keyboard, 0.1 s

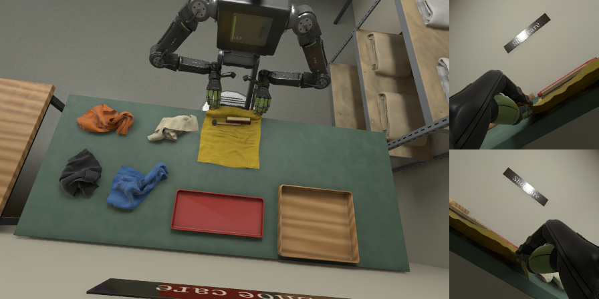R 38 972 587, 0 51 -86, 0 -86 -51, 0, tips 15 43 124, 22 50 126, 5 49 126, -12 47 122, -27 49 109. L 245 971 557, -15 51 -85, 8 86 51, 0, tips 15 -41 125, 22 -51 126, 4 -51 125, -13 -47 122, -28 -49 109. Base. Camera 1005, 8 94 33, 100 -8 0

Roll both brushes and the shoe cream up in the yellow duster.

R> a1 r5 s8 i2 e1 L> a1 r5 s6 i2
